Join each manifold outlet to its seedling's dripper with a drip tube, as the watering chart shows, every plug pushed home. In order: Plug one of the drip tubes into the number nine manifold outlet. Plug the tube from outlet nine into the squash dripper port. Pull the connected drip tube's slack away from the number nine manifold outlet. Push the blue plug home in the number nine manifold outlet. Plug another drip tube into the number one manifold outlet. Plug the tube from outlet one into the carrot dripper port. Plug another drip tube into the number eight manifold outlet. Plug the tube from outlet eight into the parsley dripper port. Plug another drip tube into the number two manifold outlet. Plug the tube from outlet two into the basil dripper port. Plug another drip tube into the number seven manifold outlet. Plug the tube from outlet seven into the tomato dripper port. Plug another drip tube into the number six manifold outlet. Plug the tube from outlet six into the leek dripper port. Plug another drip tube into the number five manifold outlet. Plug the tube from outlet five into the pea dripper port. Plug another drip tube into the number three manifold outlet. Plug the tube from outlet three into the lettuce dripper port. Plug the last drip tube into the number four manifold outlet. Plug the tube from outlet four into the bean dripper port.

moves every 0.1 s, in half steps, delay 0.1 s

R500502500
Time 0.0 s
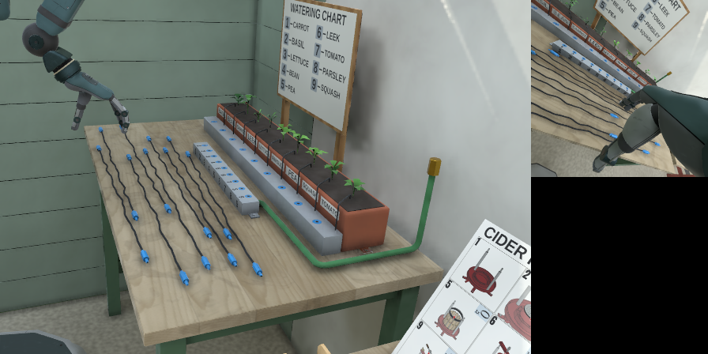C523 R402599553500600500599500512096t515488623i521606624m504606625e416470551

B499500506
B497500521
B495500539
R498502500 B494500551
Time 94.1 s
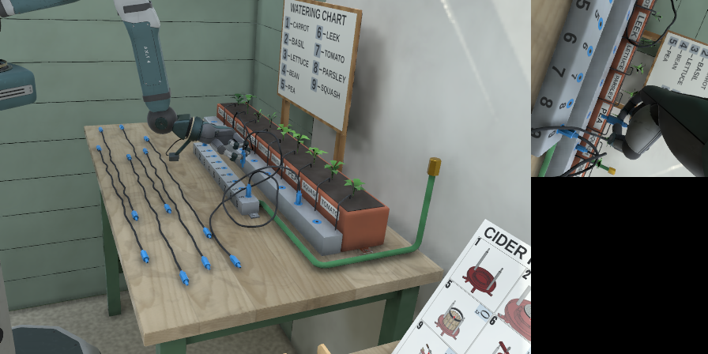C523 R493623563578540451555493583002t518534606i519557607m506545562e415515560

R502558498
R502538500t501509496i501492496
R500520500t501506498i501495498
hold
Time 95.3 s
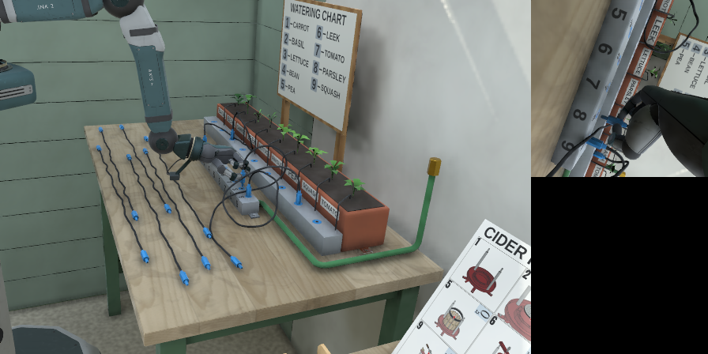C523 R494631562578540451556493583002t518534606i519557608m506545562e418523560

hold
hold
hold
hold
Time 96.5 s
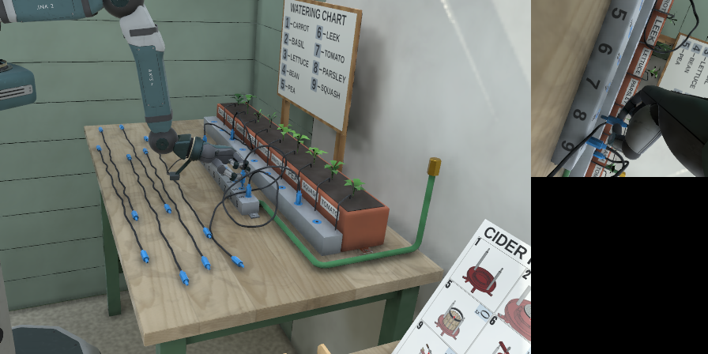C523 R494631562578540451556493583002t518534606i519557608m506545562e418523560

hold
hold
hold
hold
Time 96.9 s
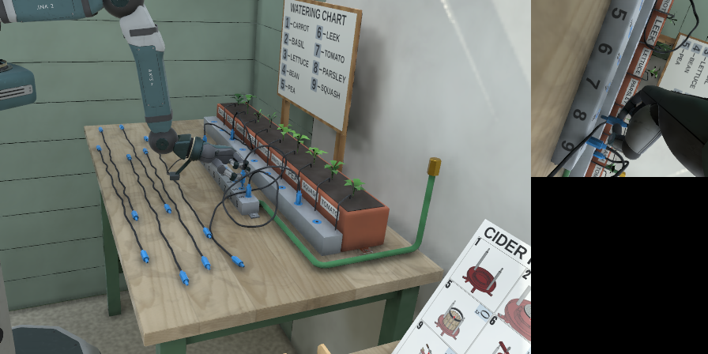C523 R494631562578540451556493583002t518534606i519557608m506545562e418523560

hold
hold
hold
hold
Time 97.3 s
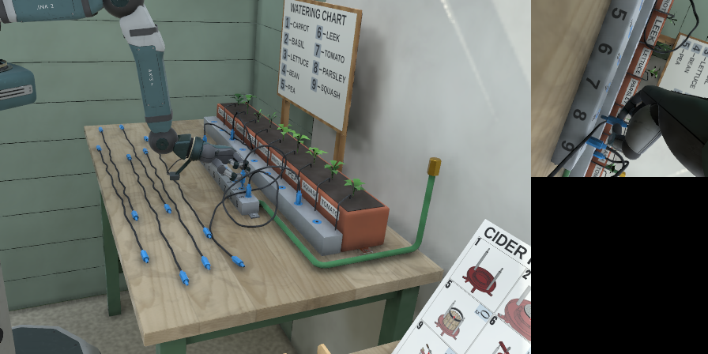C523 R494631562578540451556493583002t518534606i519557608m506545562e418523560

hold
hold
hold
hold
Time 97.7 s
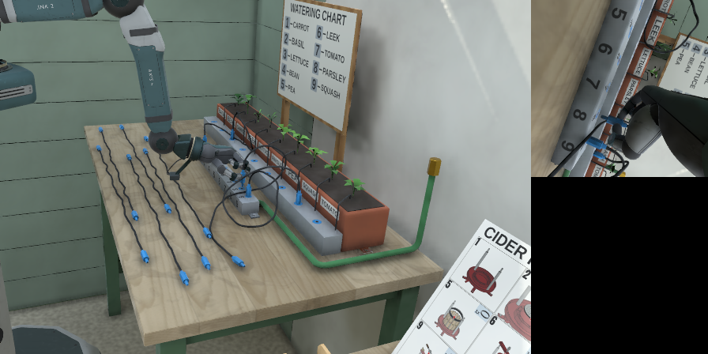C523 R494631562578540451556493583002t518534606i519557608m506545562e418523560

hold
R498506502
R499508504
R498510502
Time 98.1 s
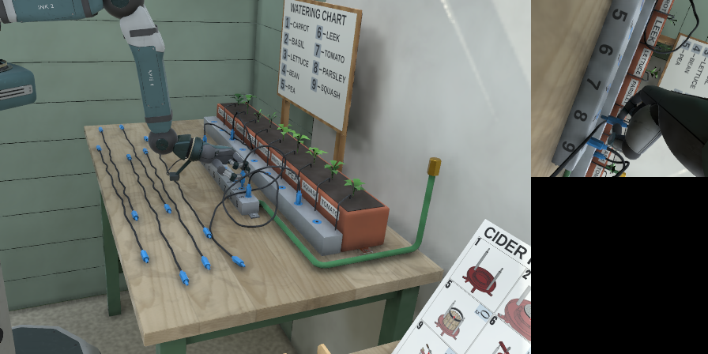C523 R494632563578540451555493583002t518534606i519557608m506545562e418524561

R500512500
R500510500502500498500
R500510500504502497500
R500510498506502497500
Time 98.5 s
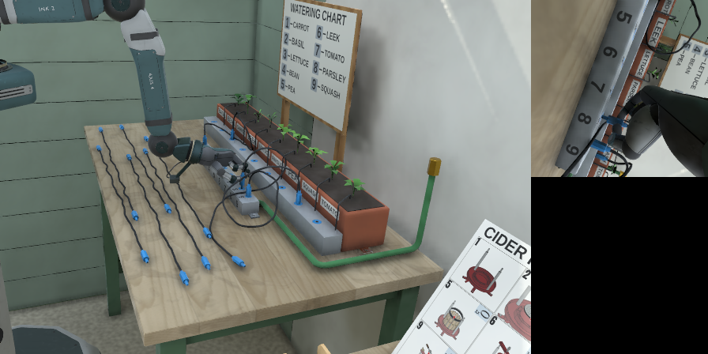C523 R494634563578540452555492583003t518534606i519557608m506545562e418526561

R500510498i501494496
Rt501508497i501492496
Rt502509496i502491495
Rt502510495i502490495
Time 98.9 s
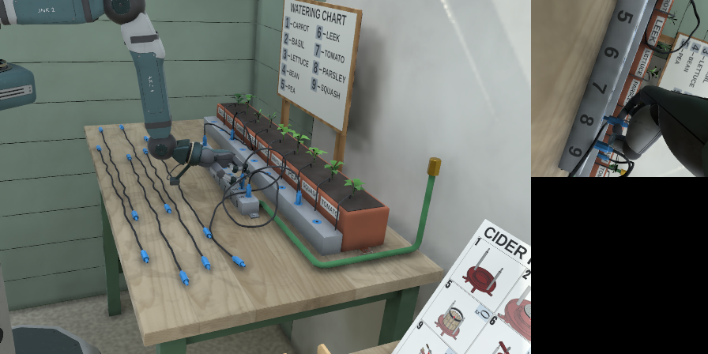C523 R494634562578540452556490582002t517534606i518557607m506545562e418527560

Rt502511494i502489494
Rt503513494i502488494
Ri502489494
Rt503515492i503487492
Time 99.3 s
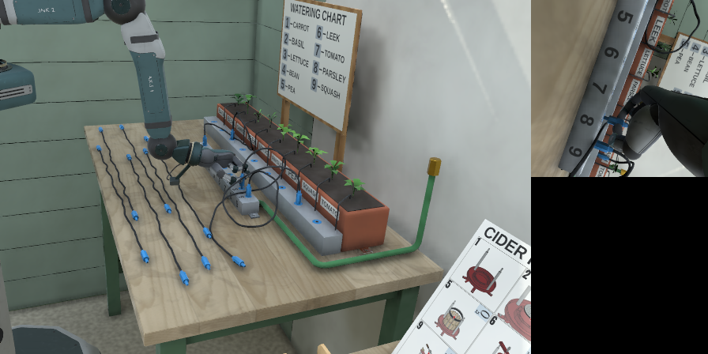C523 R494634562578540452556490582002t517534606i520557607m506545562e418527560

Rt503521487i502481487
R502508500502500502500t504522486
R500514500i505480486
R500518498500500500500
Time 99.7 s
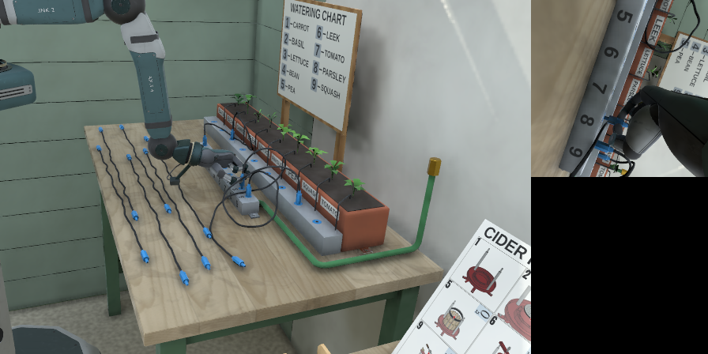C523 R494635562578541452556489582001t517535606i519557607m506545562e418527560

R497520496
R497524496
R497528496
R495530497
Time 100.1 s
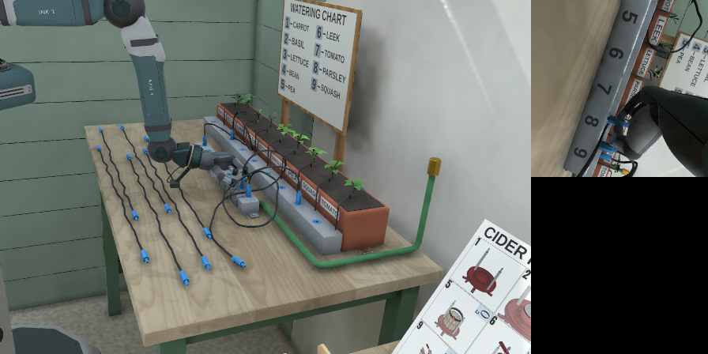C523 R494637562578540452556489582001t516535606i518557607m506545562e419529560

hold
hold
hold
R498512500t503511494i502489494
R500504502t501500500i500499500
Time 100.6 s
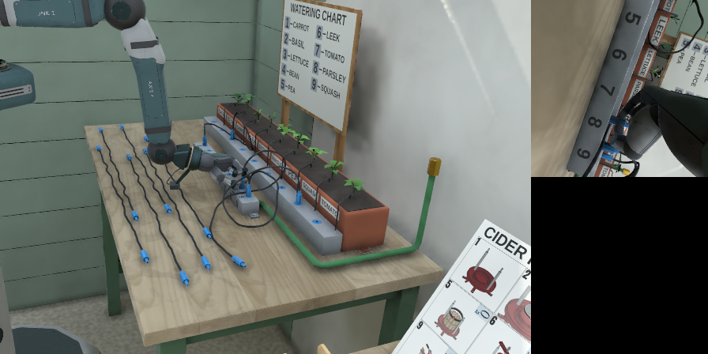C523 R493637562578540452556488582001t515536605i518557607m506545562e419530560

Rt500498500i500502500
R500502500t500496501i500504500
R493488505t500494501i499506500m500499503
R486468511500498500500t501494502i499506500m500499506
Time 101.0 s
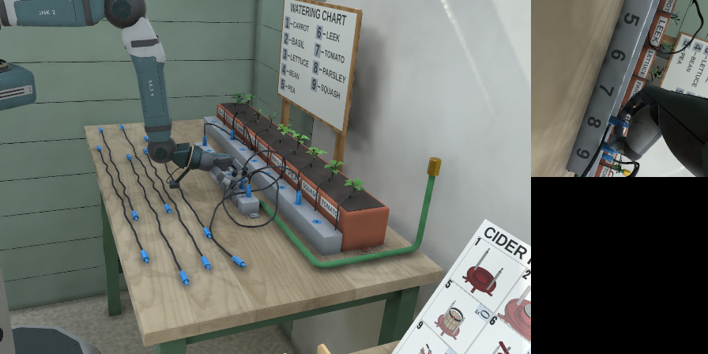C523 R493637562578541452556489582005t515533606i518561608m506545562e419529560

R478446514500496500500t502497500i499504500
R476426515t502500499i500501500m500500506
R482402512500498500500m500500506
R489384506t501501500
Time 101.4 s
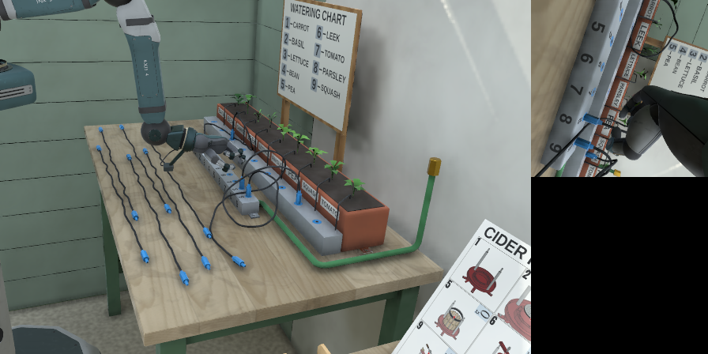C523 R488620566579541454554489583011t517529606i518565608m506544571e414512562

R493374497m500499503
R497374484500502502500
R503396451501510504500m500500501
R508428415503518507500m500500501
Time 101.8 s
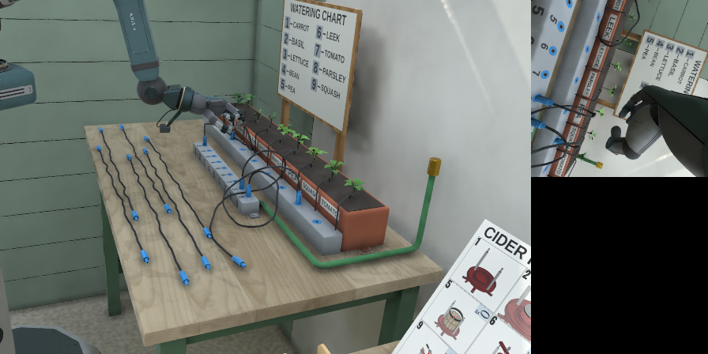C523 R487596564578541453555489583010t518529607i518565608m506543574e404493560

R511476390506524511500
R513514377507526513500
R512538373507526513500
R512546373506526511500
